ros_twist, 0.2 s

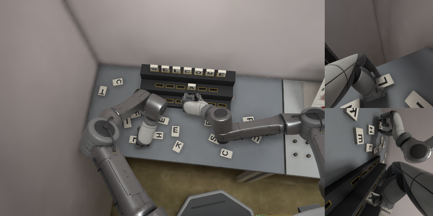R 649 30 964, 82 -19 -55, 15 98 -11, 18, tips 15 26 134, 16 75 135, 7 47 73, -11 44 65. L 529 309 869, 11 34 -93, 95 -32 0, 16, tips 15 -27 134, 17 -72 135, 7 -47 77, -11 -44 69. Base. Camera 198 185 2088, 35 -1 -94, -19 -98 -6

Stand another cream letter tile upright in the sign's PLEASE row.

right_twist: {linear: {x: -0.166, y: -0.001, z: 0.003}, angular: {x: -0.34, y: 1.16, z: 0.69}}
right_gripper: {position: 0.018}
right_thumb: {thumb_x: 0.000, thumb_y: 0.000, thumb_z: 0.000}
right_index: {index_x: 0.000, index_y: 0.000, index_z: 0.000}
right_middle: {middle_x: 0.000, middle_y: -0.005, middle_z: 0.008}
right_ring: {ring_x: 0.001, ring_y: -0.001, ring_z: 0.013}
left_twist: {linear: {x: 0.016, y: -0.019, z: 0.067}, angular: {x: -0.47, y: -0.26, z: 0.38}}
left_gripper: {position: 0.002}
left_thumb: {thumb_x: -0.002, thumb_y: 0.025, thumb_z: 0.005}
left_index: {index_x: -0.007, index_y: -0.028, index_z: 0.006}
left_middle: {middle_x: 0.000, middle_y: 0.000, middle_z: -0.009}
left_ring: {ring_x: 0.000, ring_y: 0.000, ring_z: -0.013}
cmd_vel: {linear: {x: 0.000, y: 0.000}, angular: {z: 0.00}}
